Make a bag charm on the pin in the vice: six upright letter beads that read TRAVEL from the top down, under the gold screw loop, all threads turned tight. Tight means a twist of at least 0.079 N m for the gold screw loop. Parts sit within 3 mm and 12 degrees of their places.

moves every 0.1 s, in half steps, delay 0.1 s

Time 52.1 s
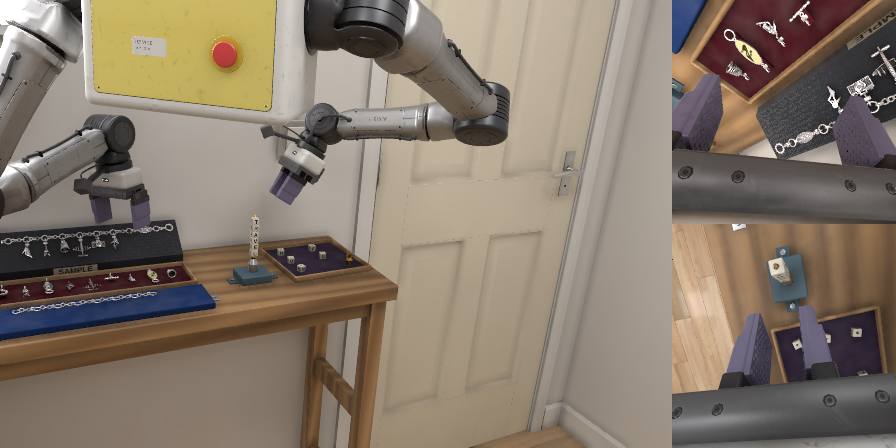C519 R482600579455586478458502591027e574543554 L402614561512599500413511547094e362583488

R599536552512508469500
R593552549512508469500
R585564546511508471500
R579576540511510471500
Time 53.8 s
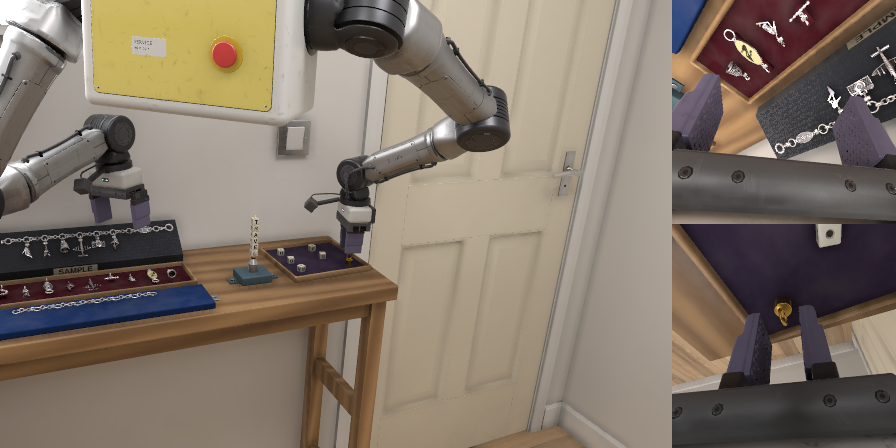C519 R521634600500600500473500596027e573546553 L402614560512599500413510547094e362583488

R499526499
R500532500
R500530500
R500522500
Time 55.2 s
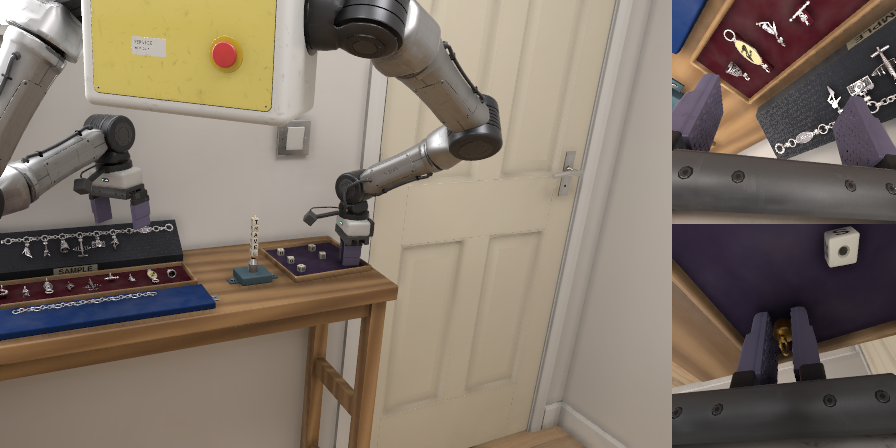C519 R521642599500600500473500596015e570550553 L402614560512599500413510547094e362583488

R500500500500500500494
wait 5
R500494500500496500500
R500484500500490500500
R500470500500482500500
R497458500500474500500
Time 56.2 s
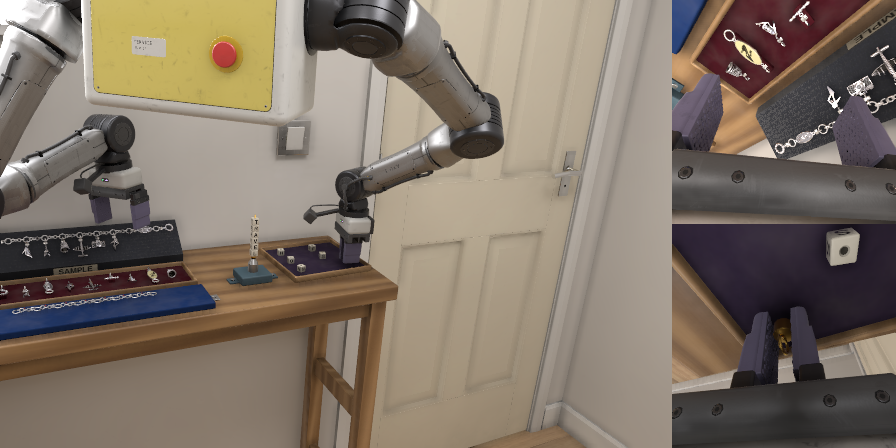C519 R521639599500600500468500595015e571549553 L402614560512599500413510547094e362583488

R487450493500468500500
R475446488500466500500
R460448478499464499500
R447450473499464499500
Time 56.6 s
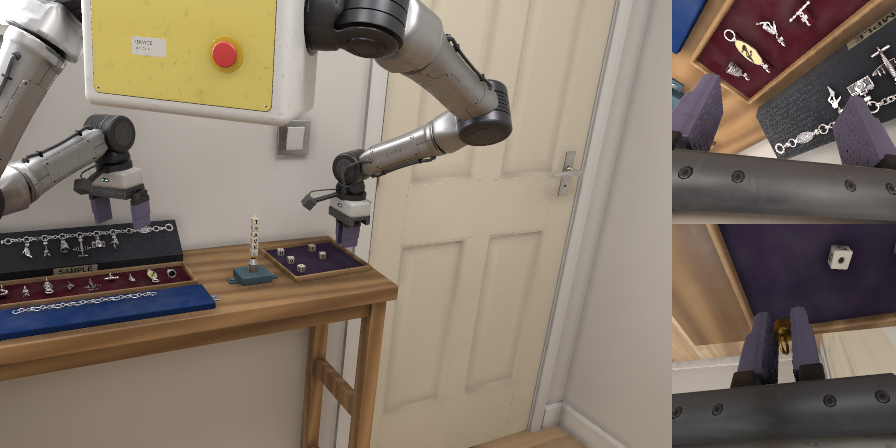C519 R517629598500600500446500584015e574543554 L402614560512599500413511547094e362583488

R437452468500466500500
R430452464499464501500
R429450463499464501500
R430450464500464500500
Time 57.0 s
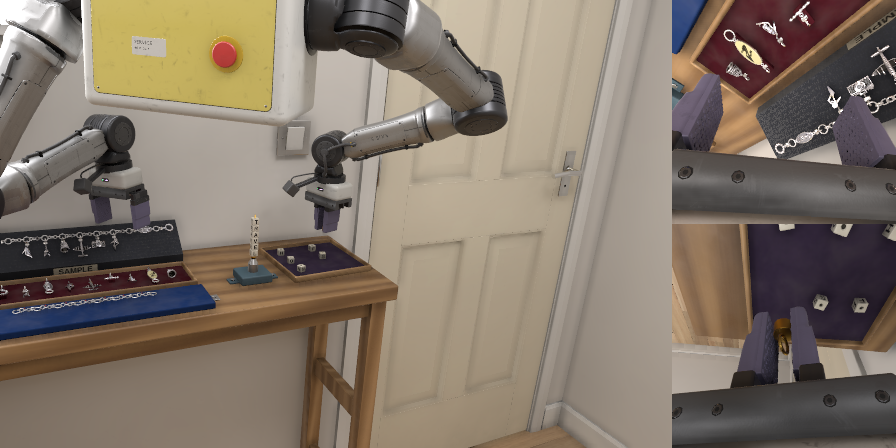C519 R503618590500600500426500567015e572539558 L402614560512599500413510547094e362583488

R430450464500464500500
R430452464500464500500
R433456464500466500500
R433460464500466500500
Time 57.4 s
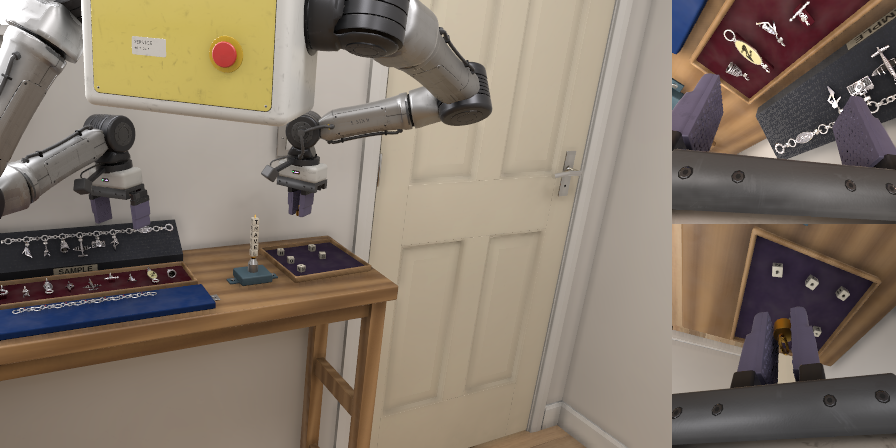C519 R489608582500600501411500546015e566536565 L402614560512599500413510547094e362583488

R433470464499464501500
R435482466499464501500
R440494469499468499500
R448502472500472500500
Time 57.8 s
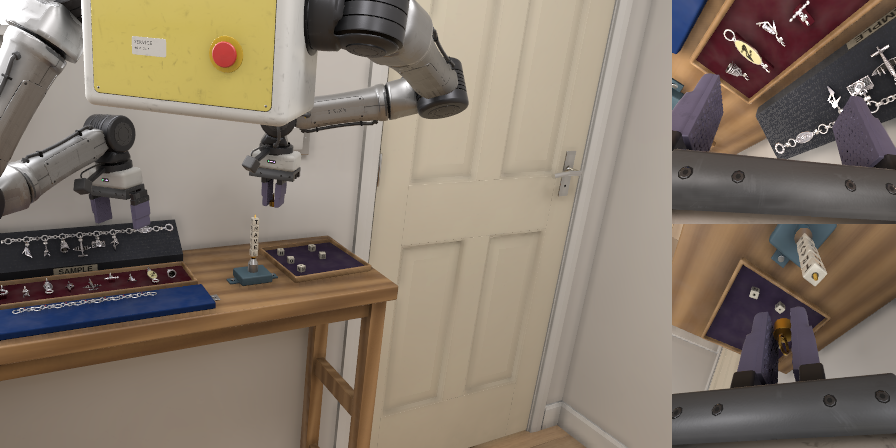C519 R475602575500600500402500521015e555535572 L402614560512599500413510547094e362583488

R462504481500478500500
R478504488500480500500
R490502495500454500500
R496500498500422500500
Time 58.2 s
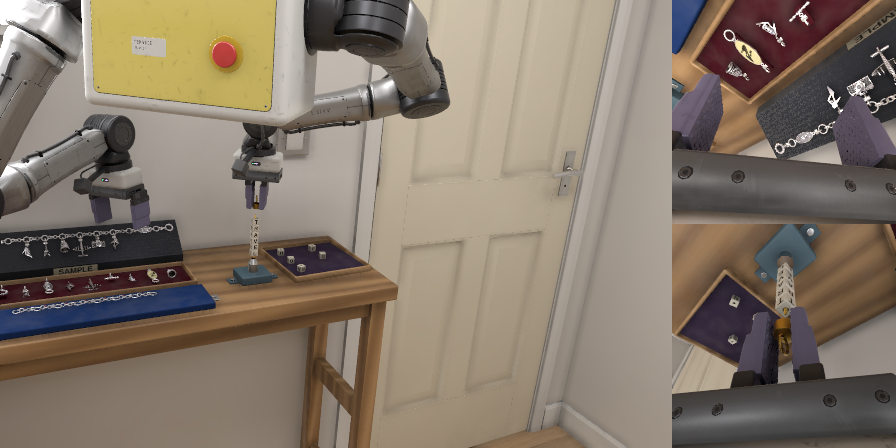C519 R468603571500600500400500502015e547536576 L402614560512599500413510547094e362583488

R500498500500406500500
R501500501500402500500
R500500500500402500500
R500500500500402500500
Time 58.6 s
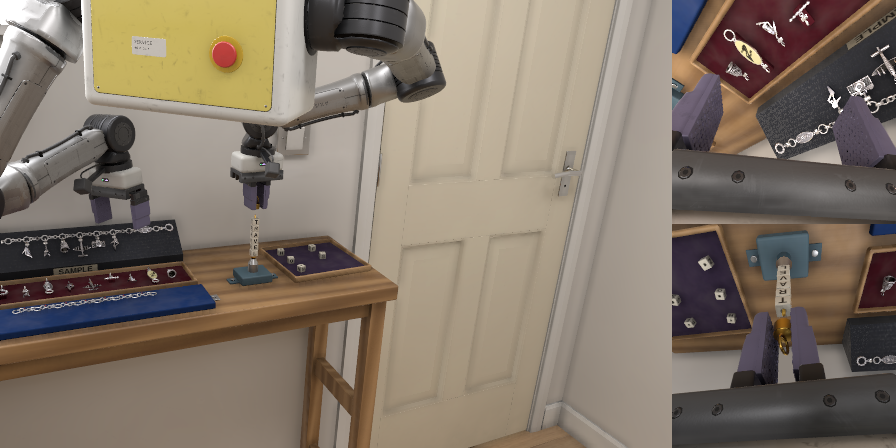C519 R468603571500600500421500438015e544529580 L402614560512599500413510547094e362583488

R500498500500402500500
R501498501500406500500
R500500500499426499500
R500500500499450499500
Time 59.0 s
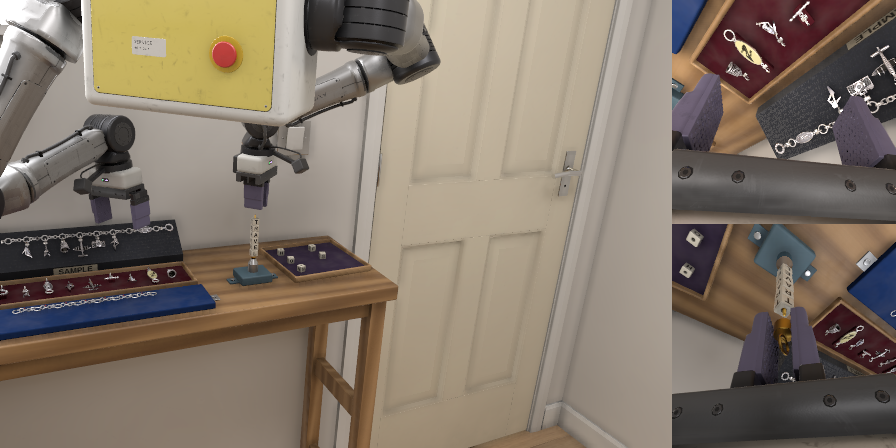C519 R468603571500600500478500402015e540520583 L402614560512599500413510547094e362583488

R500500500500476500500
hold
hold
R499500501500500500500
hold
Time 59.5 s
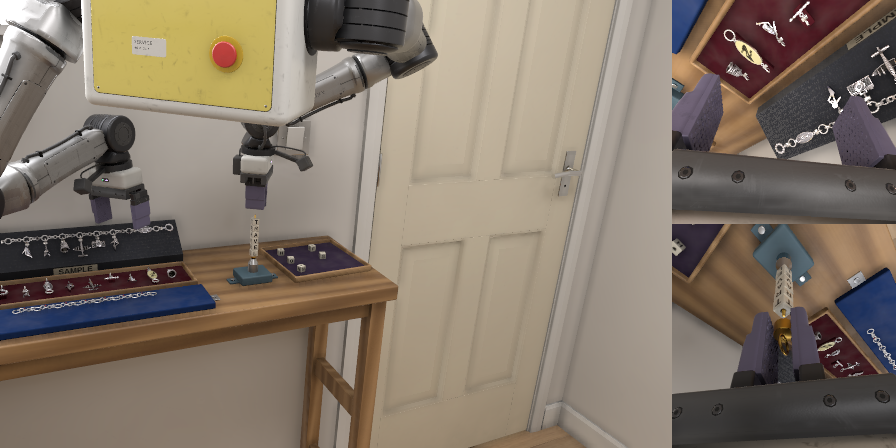C519 R468603571500600500494500400015e538518584 L402614560512599500413510547094e362583488

hold
hold
R500504500
R500508500
R499510499
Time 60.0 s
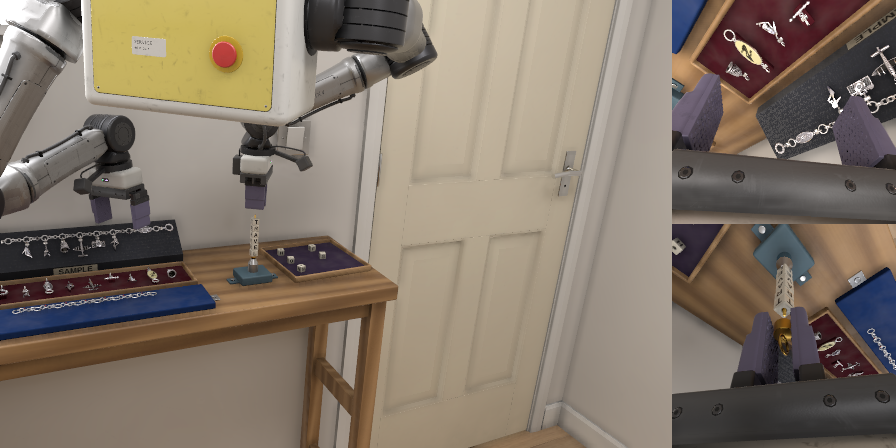C519 R468603571500600500494500400015e538518584 L402614560512599500413510547094e362583488

R499510499
R499510499
R500510500
R500508500
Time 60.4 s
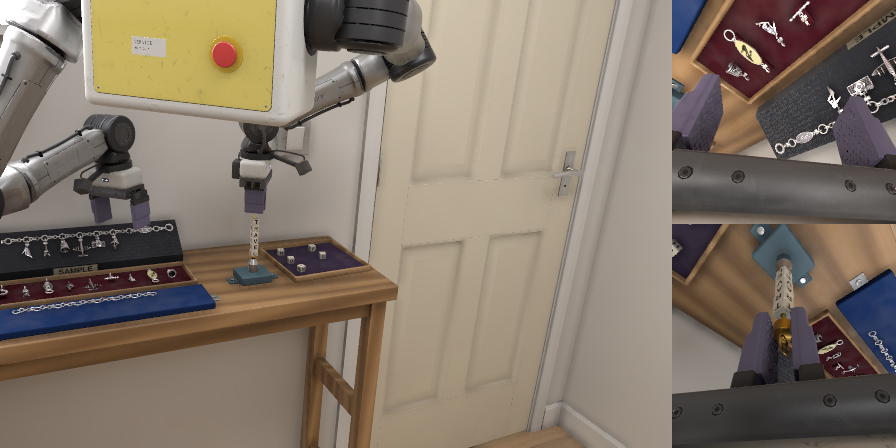C519 R467606571500600500494500400015e537520584 L402614560512599500413510547094e362583488

R500506500
R500506500
R500508500
R500508500
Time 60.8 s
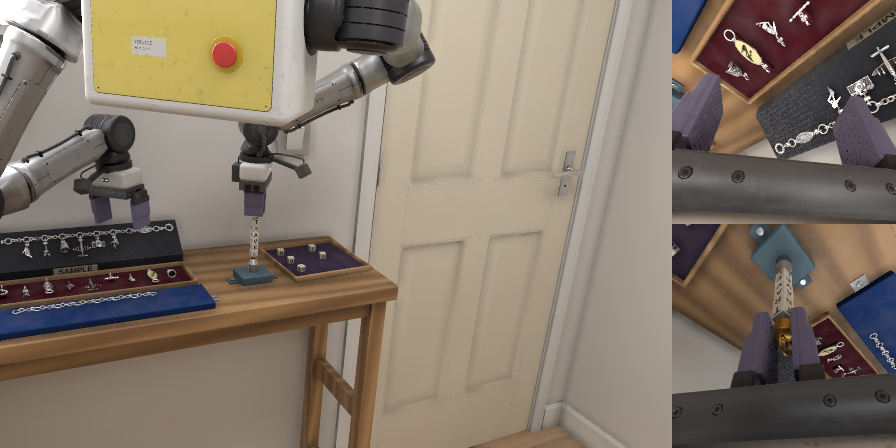C519 R467607571500600500494500400015e537521584 L402614561512599500413510547094e362583488

R500506500
hold
hold
R500504500500542500500
R500504500500586500500
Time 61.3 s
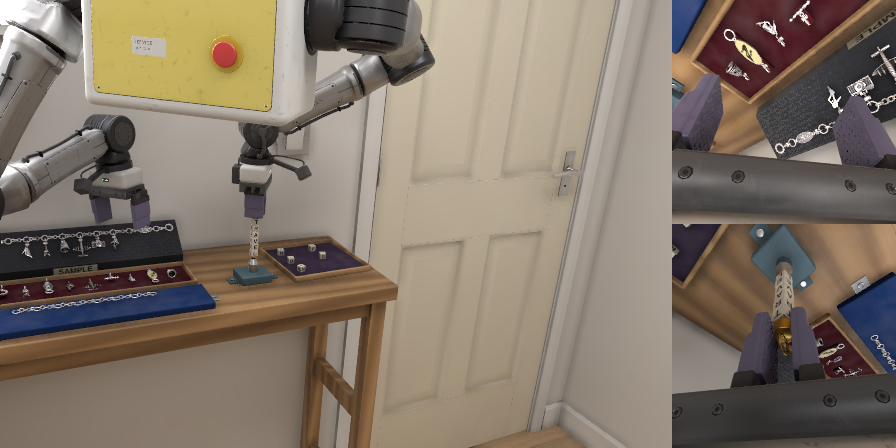C519 R467608571500600500494500400015e537521584 L402614561512599500413510547094e362583488

R500504500500608500500
R500504500500610500500
R500504500500608500500
R500504500501608501500
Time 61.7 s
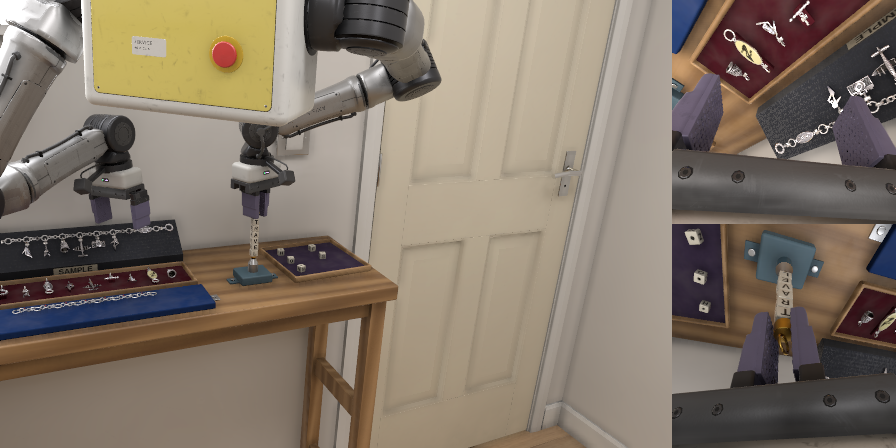C519 R467608571501600500432500427015e542530580 L402614561512599500413510547094e362583488

R500504500501610501500
R500504500500610500500
R500504500499608501500
R500504500499608501500
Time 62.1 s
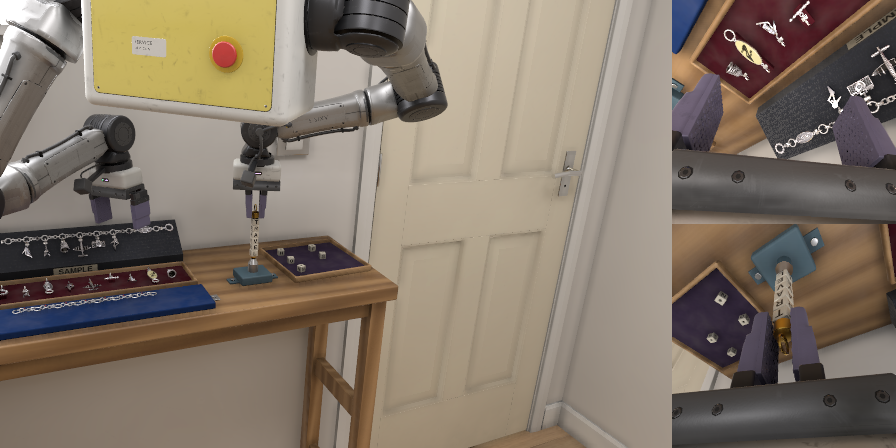C519 R468608571501600500400501497015e546539575 L402614560512599500413511547094e362583488

R500504500500610500500
R500504500500610500500
R500504500500608500500
R500504500500610500500
